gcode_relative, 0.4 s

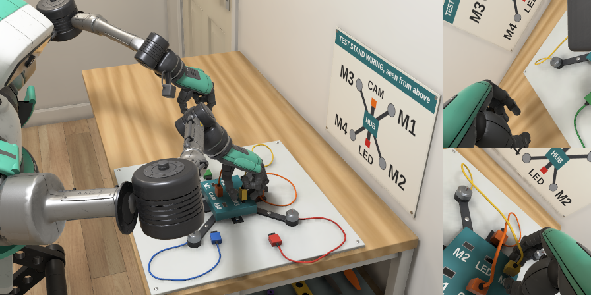R 563 -32 49, -1 -7 -100, 100 0 -1, 25, tips 15 27 124, 24 67 126, 6 66 125, -10 41 66, -22 39 60. L 527 210 137, 2 34 -94, -100 5 0, 17, tips 15 -24 124, 15 -69 125, 7 -44 74, -10 -40 66, -21 -39 60. Base. Camera 211 -981 779, 26 82 -52, 95 -31 0

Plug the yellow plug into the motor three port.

T1 G91 G1 X3.1 Y4.6 Z2.6 A-7.7 B4.6 C0.9 S24.8
T2 G91 G1 X0.0 Y0.0 Z0.0 A0.0 B0.0 C0.0 S17.1
